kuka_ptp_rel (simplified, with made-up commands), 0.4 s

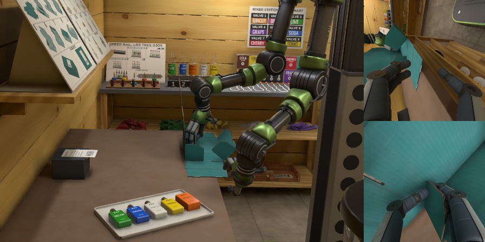R joints -21 6 74 -13 -95 -26, 486 -80 816, 31 21 -93, 60 72 36, 0, tips 0 1 141, 12 14 147, -12 11 147. L joints 43 4 66 18 -82 -126, 383 318 820, 18 -86 -47, -10 46 -88, 55, tips 0 37 146, 12 -35 147, -12 -35 146. Torso joints 771. Base. Camera 629 1788 1422, -5 -96 -27, -100 4 3

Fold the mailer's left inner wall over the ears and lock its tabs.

L: PTP_REL {A1 0.27, A2 0.57, A3 -1.30, A4 0.07, A5 0.38, A6 -0.26}
